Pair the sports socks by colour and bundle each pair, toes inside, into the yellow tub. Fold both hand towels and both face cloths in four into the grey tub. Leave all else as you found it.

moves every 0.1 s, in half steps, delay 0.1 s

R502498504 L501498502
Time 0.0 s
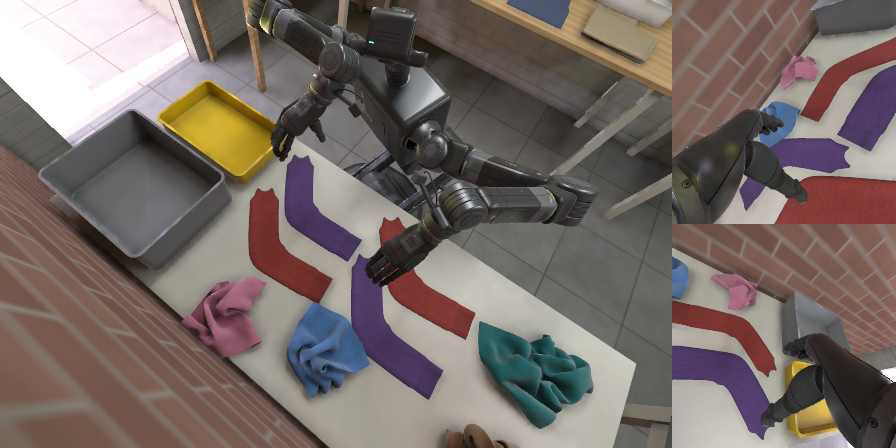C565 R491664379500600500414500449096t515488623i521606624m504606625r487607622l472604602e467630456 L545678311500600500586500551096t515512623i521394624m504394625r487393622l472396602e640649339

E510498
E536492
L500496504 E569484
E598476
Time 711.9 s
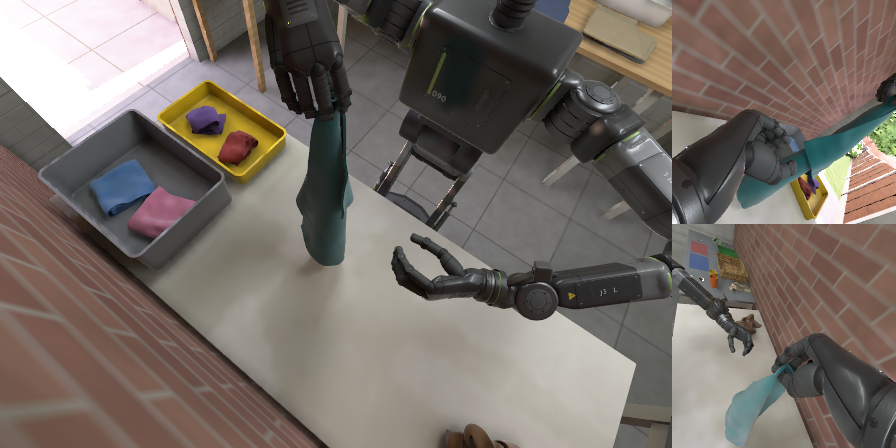C565 R504579330522597495521490403000t516550620i528554625m504555624r488550621l472552609e474572422 L543634301437507577577500564026t515474625i521433626m504433625r488432622l472430609e666614294

hold
hold
hold
hold
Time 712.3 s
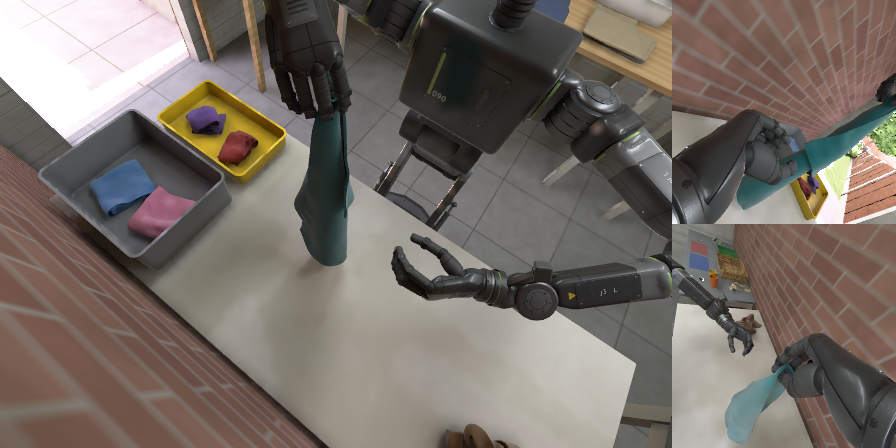C565 R504579330522597495521490403000t516550620i528554625m504555624r488550621l472552609e474572422 L543634301437507577577500564026t515474625i521433626m504433625r488432622l472430609e666614294

hold
hold
hold
hold
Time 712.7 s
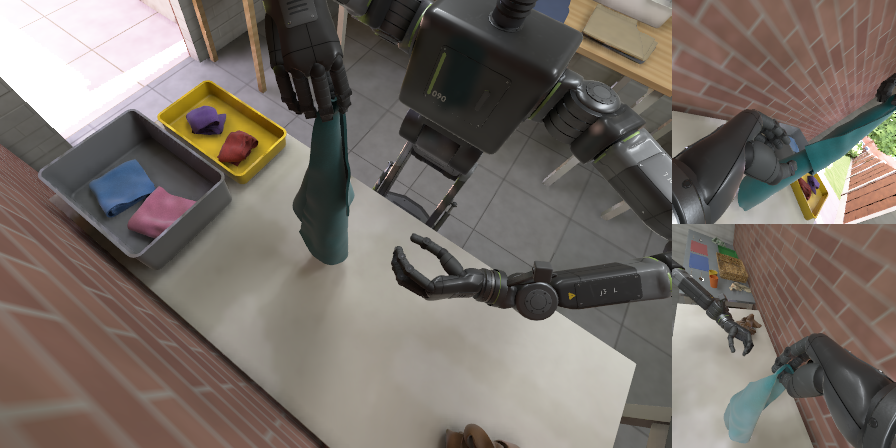C565 R504579330522597495521490403000t516550620i528554625m504555624r488550621l472552609e474572422 L543634301437507577577500564026t515474625i521433626m504433625r488432622l472430609e666614294

hold
hold
hold
hold
hold
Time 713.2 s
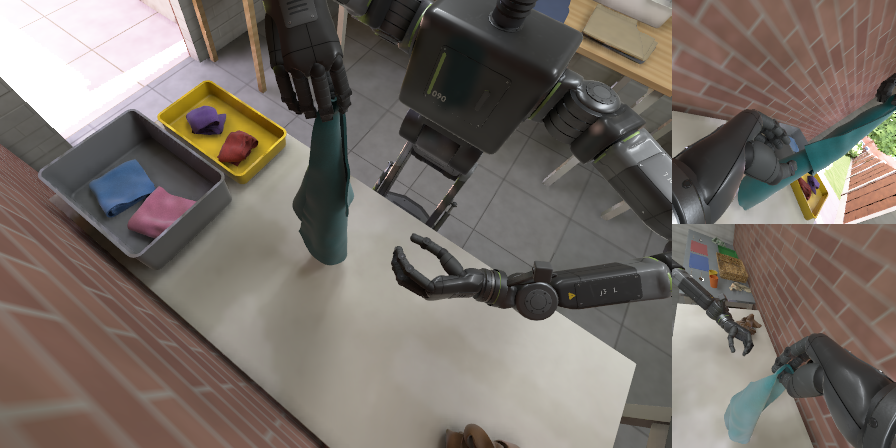C565 R504579330522597495521490403000t516550620i528554625m504555624r488550621l472552609e474572422 L543634301437507577577500564026t515474625i521433626m504433625r488432622l472430609e666614294

hold
hold
hold
hold
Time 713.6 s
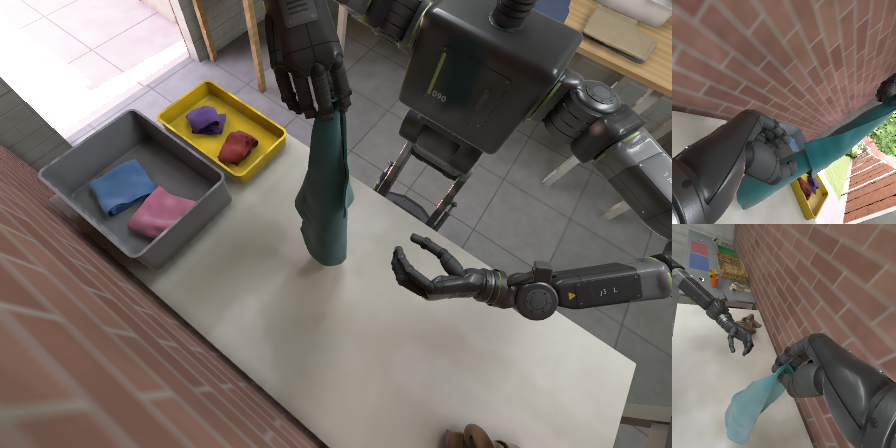C565 R504579330522597495521490403000t516550620i528554625m504555624r488550621l472552609e474572422 L543634301437507577577500564026t515474625i521433626m504433625r488432622l472430609e666614294

hold
hold
hold
hold
R500498503500490500500 L492494509497504497500
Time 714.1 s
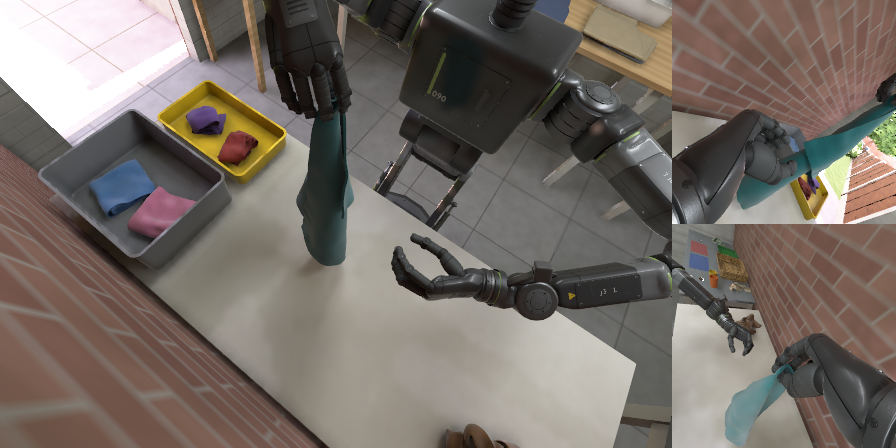C565 R504579330522597495521490403000t516550620i528554625m504555624r488550621l472552609e474572422 L543634301437507577577500564026t515474625i521433626m504433625r488432622l472430609e666614294

R500498503500480500500 L484490515495506494500
R500498503500474500500 L479486519495508494500
R500498503500474500500 L479488519495508494500
R501498502500474500500 L479488519494508492500
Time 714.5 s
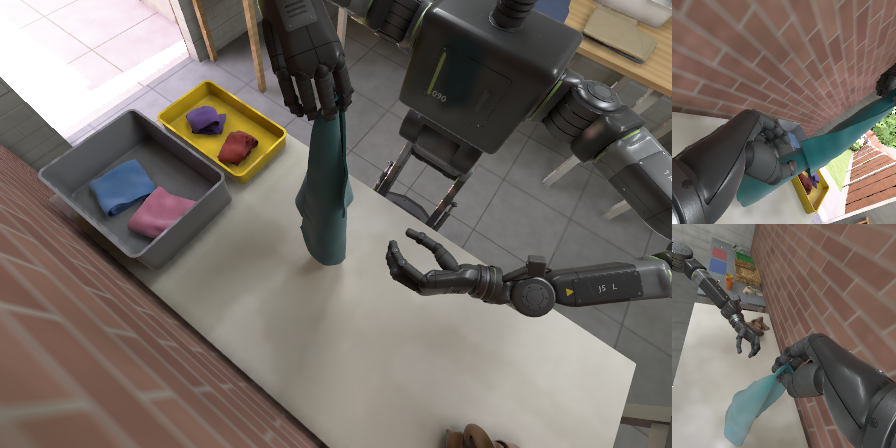C565 R504579330522598498535490407000t516550620i528554625m504555624r488550621l472552609e473574419 L540633304440511579580499560026t515474625i521433626m504433625r488432622l472430609e663611293

R501498502500474500500 L479488519494506492500
R503496503500474500500 L481486521495506494500
R501496502500474500500 L482488519495508494500
R501498502500474500500 L479486519494508492500
